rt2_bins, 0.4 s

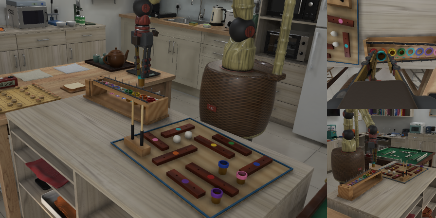R 533 -150 219, 0 0 -100, 16 -99 0, 33. Base. Camera 1350 944 607, -61 -70 -38, -76 64 5

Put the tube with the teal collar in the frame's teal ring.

0 128 43 128 128 128 128 255 128 128 128
